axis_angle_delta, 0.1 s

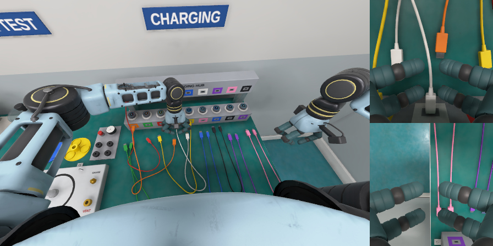R 269 -405 919, -20 0 -98, 0 100 0, 14, tips 19 -15 109, 19 15 109, -19 15 109, -19 -15 109. L 400 4 815, -27 2 -96, -1 100 2, 14, tips 19 15 109, 19 -15 109, -19 -16 109, -19 15 109. Base. Head -6 57. Camera 122 -9 1331, 53 -5 -84, -10 -100 0

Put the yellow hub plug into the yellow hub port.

right position: 0.0 0.0 0.0; gripper: 1.4; thumb: 0.0 0.0 0.0; index: 0.0 0.0 0.0; middle: 0.0 0.0 0.0; ring: 0.0 0.0 0.0
left position: -0.1 0.0 0.2; gripper: 1.4; thumb: 0.0 0.0 0.0; index: 0.0 -0.1 0.0; middle: 0.0 0.0 0.0; ring: 0.0 -0.1 0.0
base: 0.0 0.0 0.0
